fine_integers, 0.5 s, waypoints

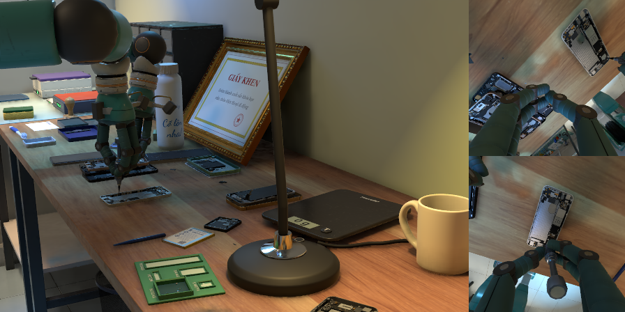R 497 -83 70, 0 0 -100, 42 -91 0, 3, tips 0 -9 145, 12 9 146, -12 13 146. L 562 49 56, -29 -12 -95, -70 -65 29, 0, tips 0 6 145, 12 -4 146, -12 -3 146. Base. Camera 172 -1256 391, 43 87 -25, 90 -45 -2
49742,-8254,6979,30664,6746,-11,308,0,-920,14493,1152,887,14586,-1152,1310,14552,56209,4863,5615,26503,-11751,-3186,0,0,567,14510,1151,-394,14625,-1151,-316,14631,0,0,0

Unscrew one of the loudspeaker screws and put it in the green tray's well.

49794,-8362,5915,31297,2446,-19,0,0,480,13793,1152,387,14386,-1151,-491,13752,56215,4861,5605,26502,-11750,-3187,0,0,388,14444,1151,-241,14542,-1151,-162,14586,22,0,0
